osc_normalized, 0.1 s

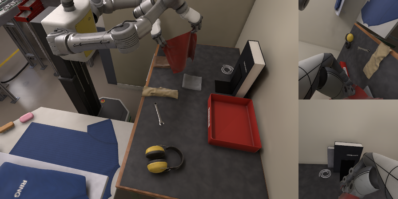R 768 71 1297, 17 39 -91, 92 -40 0, 0, tips 17 45 135, 27 51 135, 7 54 137, -11 49 130. L 587 42 1184, 51 4 -86, -9 100 0, 0, tips 17 -40 135, 18 -55 136, 7 -52 136, -11 -51 131. Base. Camera 689 -902 1820, -12 61 -78, 98 19 -1

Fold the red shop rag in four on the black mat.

[-0.001, 0.015, -0.026, -0.051, 0.019, -0.038, 1.00, 0.000, 0.000, 0.000, 0.000, 0.000, 0.000, 0.000, 0.000, 0.000, 0.000, 0.000, 0.000, -0.035, 0.028, 0.023, -0.010, 0.070, 0.010, 1.00, 0.000, 0.000, 0.000, 0.000, 0.000, 0.000, 0.000, 0.000, 0.000, 0.000, 0.000, 0.000, 0.000, 0.000, 0.000]
